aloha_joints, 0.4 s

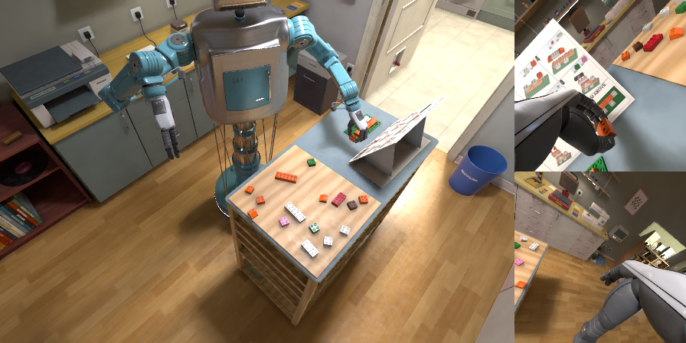R joints 78 55 -36 109 67 -105 38, 476 -318 442, 0 0 -100, 100 0 0, 96, tips 15 -12 123, 21 106 124, 4 106 125. L joints -30 40 21 124 24 -64 35, 319 454 79, 0 0 -100, -92 -40 0, 27, tips 15 -25 124, 24 -67 126, 7 -67 125. Torso joints 432. Base. Camera 1140 -232 1099, -59 15 -80, 26 96 -1
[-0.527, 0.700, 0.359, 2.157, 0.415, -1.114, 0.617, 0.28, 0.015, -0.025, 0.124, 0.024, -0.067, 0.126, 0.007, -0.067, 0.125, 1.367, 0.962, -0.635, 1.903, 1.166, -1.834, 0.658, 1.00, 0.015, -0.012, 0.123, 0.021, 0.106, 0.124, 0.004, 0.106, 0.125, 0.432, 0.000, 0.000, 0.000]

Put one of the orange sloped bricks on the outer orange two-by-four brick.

[-0.772, 0.725, 0.640, 2.020, 0.669, -0.907, 0.426, 0.13, 0.016, -0.033, 0.122, 0.023, -0.061, 0.124, 0.007, -0.063, 0.124, 1.368, 0.962, -0.636, 1.903, 1.165, -1.834, 0.658, 1.00, 0.015, -0.012, 0.123, 0.021, 0.106, 0.124, 0.004, 0.106, 0.125, 0.433, 0.000, 0.000, 0.000]
